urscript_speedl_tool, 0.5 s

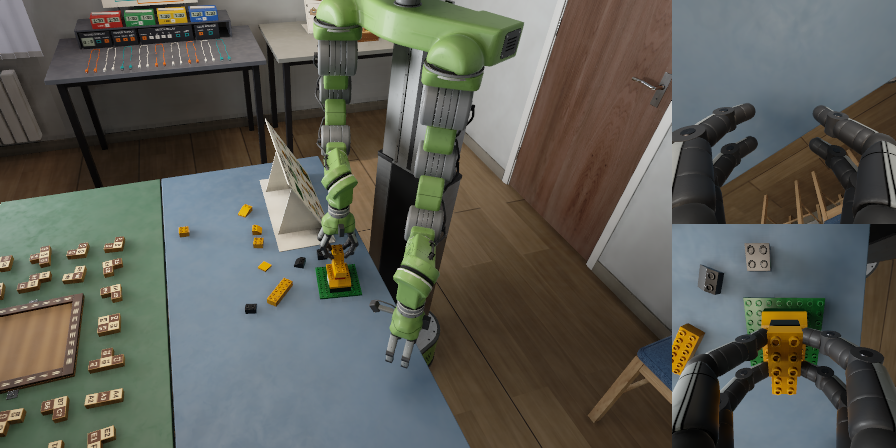R 27 964 1009, 0 100 1, 98 0 18, 25, tips 19 -19 146, 18 22 146, -18 21 146, -18 -20 145. L 182 955 665, 0 100 0, 38 0 93, 54, tips 18 34 147, 18 -35 147, -18 -35 147, -18 35 147. Base. Camera 1074, 2 65 76, 100 -2 0

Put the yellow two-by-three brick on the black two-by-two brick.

speedl(in_tool([0.002, 0.000, 0.023, 0.00, 0.00, 0.00]), a=5) # right
rq_move(234) # right
set_thumb([0.000, 0.000, 0.000]) # right
set_index([0.000, 0.000, 0.000]) # right
set_middle([0.000, 0.000, 0.000]) # right
set_ring([0.000, 0.000, 0.000]) # right
speedl(in_tool([0.000, 0.000, 0.000, 0.00, 0.00, 0.00]), a=5) # left
rq_move(146) # left
set_thumb([0.000, 0.000, 0.000]) # left
set_index([0.000, 0.000, 0.000]) # left
set_middle([0.000, 0.000, 0.000]) # left
set_ring([0.000, 0.000, 0.000]) # left
set_base([0.000, 0.000, 0.000])
